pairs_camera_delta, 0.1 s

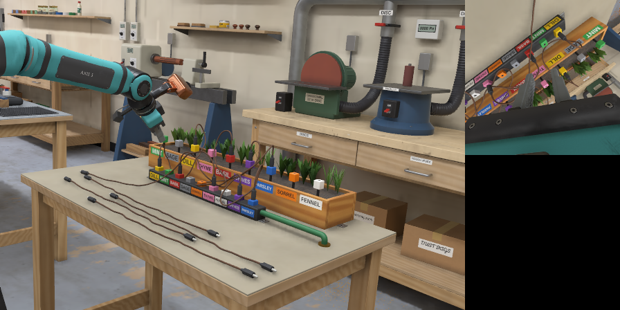R -230 -63 1649, 21 61 76, -53 -58 62, 29. Camera 505, 6 -97 -22

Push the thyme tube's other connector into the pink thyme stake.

position x=-44 y=-9 z=+27 rotation rx=-4.2 ry=+5.7 rz=+10.1
